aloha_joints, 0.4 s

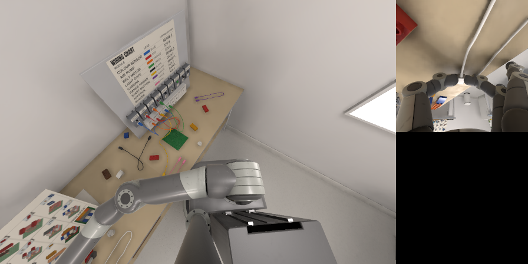R joints -86 99 74 49 -82 62 -149, -320 676 16, -44 3 -90, -19 -98 6, 10, tips 0 -20 157, 30 104 172, 0 14 159, -30 98 175. Torso joints 853. Base. Head -4 62. Camera 4 153 924, 47 -3 -88, -7 -100 0
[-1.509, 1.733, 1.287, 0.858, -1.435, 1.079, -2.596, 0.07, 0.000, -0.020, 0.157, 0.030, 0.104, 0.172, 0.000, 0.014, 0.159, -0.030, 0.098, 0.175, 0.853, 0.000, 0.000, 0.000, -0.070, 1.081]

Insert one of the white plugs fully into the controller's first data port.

[-1.487, 1.681, 1.281, 0.912, -1.424, 1.099, -2.570, 0.00, 0.000, -0.012, 0.153, 0.030, 0.099, 0.175, 0.000, 0.002, 0.154, -0.030, 0.094, 0.177, 0.854, 0.000, 0.000, 0.000, -0.068, 1.081]
